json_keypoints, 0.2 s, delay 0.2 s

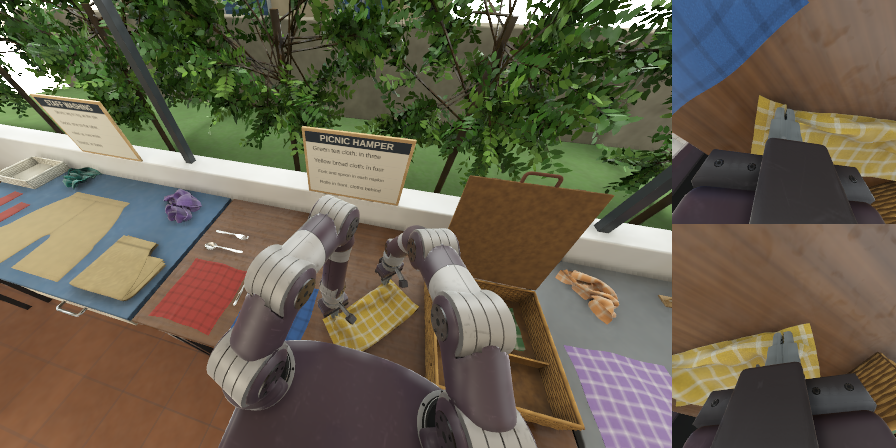R 498 -60 43, 0 0 -100, 70 -71 -1, 3. L 315 110 42, 0 0 -100, 71 -71 0, 2. Base. Head 15 48. Camera 20 21 883, 64 17 -75, 26 -97 0
{"right": {"points": [498.5, -60.4, 162.7, 490.1, -51.7, 42.7, 506.2, -68.0, 42.6]}, "left": {"points": [315.1, 110.1, 161.5, 323.1, 102.3, 41.5, 307.6, 117.8, 41.5]}, "base": [0.0, 0.0, 0.000], "head": [0.262, 0.839]}

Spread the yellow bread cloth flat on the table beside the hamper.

{"right": {"points": [501.3, -59.0, 158.7, 491.7, -49.3, 38.8, 510.1, -67.5, 38.7]}, "left": {"points": [315.5, 112.0, 157.9, 322.7, 104.9, 37.9, 308.5, 118.9, 37.9]}}
